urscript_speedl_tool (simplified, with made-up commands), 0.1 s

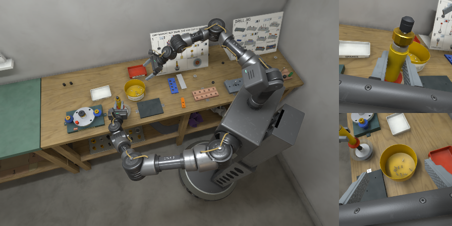R -111 1014 856, -71 69 -14, -19 0 98, 108. L -276 1086 653, -7 21 98, 100 1 7, 28. Base. Camera 1244, 4 88 48, 100 -4 0

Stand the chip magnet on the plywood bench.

right: speedl(in_tool([0.000, 0.000, 0.000, 0.00, 0.00, 0.00]), a=5)
right: rq_move(4)
left: speedl(in_tool([-0.022, 0.000, 0.002, 0.00, 0.00, 0.00]), a=5)
left: rq_move(255)
set_base([0.000, 0.000, 0.00])
